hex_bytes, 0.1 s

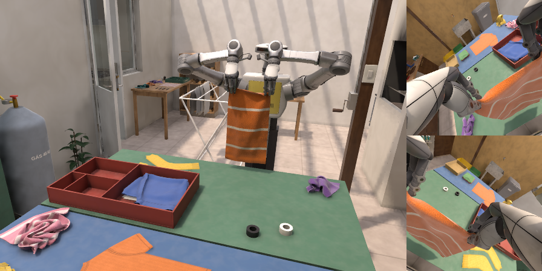R 169 299 1560, 4 99 15, -28 15 -95, 0, tips 17 41 135, 26 55 136, 9 55 138, -11 51 132. L 347 298 1506, 5 99 15, 28 -15 95, 0, tips 17 -39 134, 26 -54 136, 2 -52 135, -11 -50 131. Base. Camera 1595, 1 34 94, 100 -2 0

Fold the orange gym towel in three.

7FA7C481081F7F5805FFF8008008008008008008008008008008008008088378207DB7F8801FF9800800800800800800800800800800800800800800800
